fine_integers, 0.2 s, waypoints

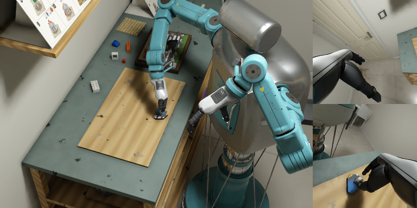R 311 -210 68, 0 0 -100, 22 98 0, 14, tips 15 27 125, 15 67 126, 7 44 74. L 387 310 533, 0 0 -100, -100 0 0, 96, tips 15 12 123, 21 -106 124, 4 -106 125. Base. Camera 865 1055 1509, -27 -64 -72, -93 37 2
31138,-20984,6786,-3511,-31213,-21,1378,1474,2664,12465,1530,6681,12561,665,4402,7394,38745,31035,53251,22187,-22212,-44,9600,1516,1198,12310,2120,-10567,12424,411,-10621,12530,0,0,0

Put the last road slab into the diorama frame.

31174,-21029,6382,-3463,-31226,-30,1389,1489,2654,12464,1513,6649,12560,663,4396,7397,38749,31039,53245,22186,-22209,-43,9600,1516,1198,12310,2120,-10567,12424,411,-10620,12530,-1,1,0
